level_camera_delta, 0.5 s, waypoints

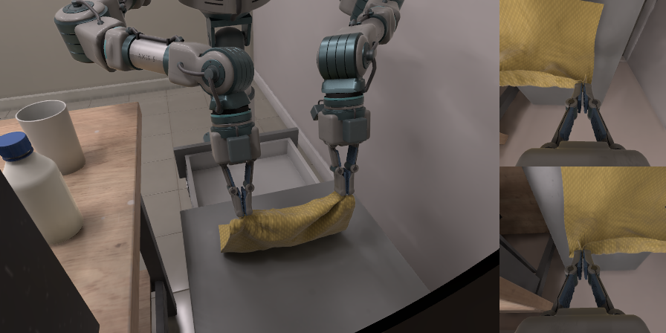R -24 382 390, 8 94 -33, 97 1 24, 2. L 157 382 435, 7 95 -32, 97 1 24, 2. Camera 1139, -2 61 79, 100 3 0

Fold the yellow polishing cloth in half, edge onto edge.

R497561514499500500498 L496562514499500500498
